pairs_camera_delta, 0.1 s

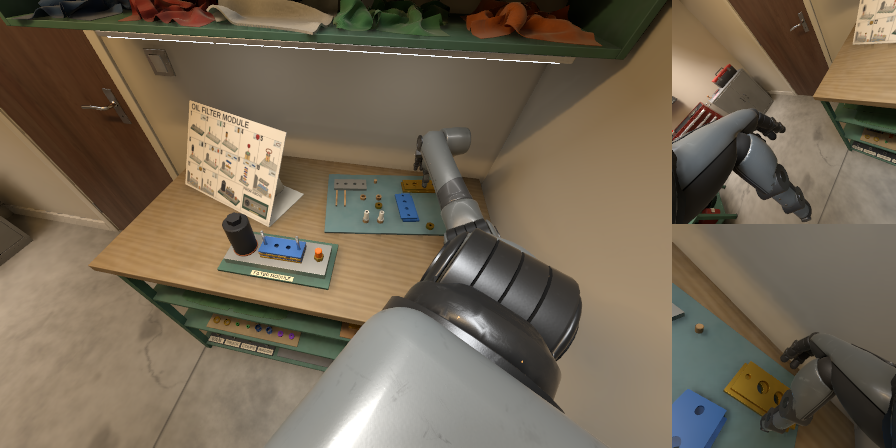R 309 -176 910, 0 67 75, 1 -75 67, 80, tips 17 -2 124, 28 94 125, 6 95 125, -13 40 66. L -548 212 307, 0 67 74, 74 50 -45, 96, tips 17 13 122, 29 -106 123, 6 -107 125, -18 -107 121. Base. Head -48 48. Camera 624, 0 -67 -74

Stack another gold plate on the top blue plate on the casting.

R: position x=+0 y=+3 z=+3 grip=-6 thumb thumb_x=+0 thumb_y=+4 thumb_z=+0 index index_x=+0 index_y=-4 index_z=+0 middle middle_x=+0 middle_y=-5 middle_z=+0 ring ring_x=+0 ring_y=+0 ring_z=-1 | base forward=+0 left=+0 turn_left=+0.0
